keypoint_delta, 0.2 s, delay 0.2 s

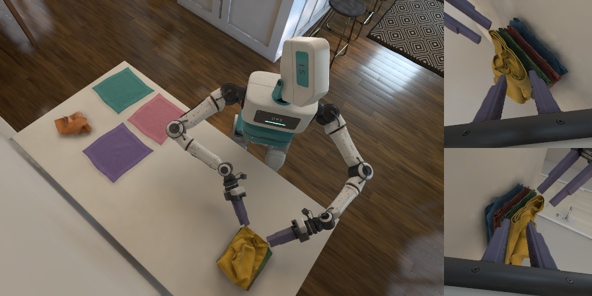R 211 1238 284, 37 40 -84, 34 -90 -28, 32. L 326 1231 200, -88 39 -28, 46 85 -26, 42. Base. Camera 2128, 8 88 47, 100 -9 0

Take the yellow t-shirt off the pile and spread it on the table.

R506506485 L485507496 B500500500
